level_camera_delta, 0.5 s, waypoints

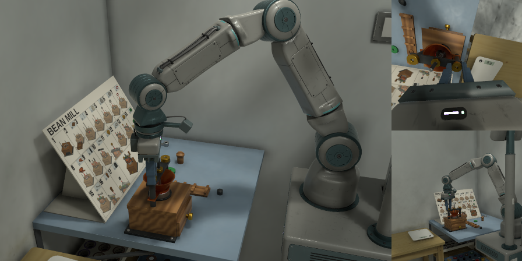R -105 591 906, 0 100 1, 1 1 -100, 24. Camera 767, 0 46 89, 100 -1 0

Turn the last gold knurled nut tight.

R500500500500600500476
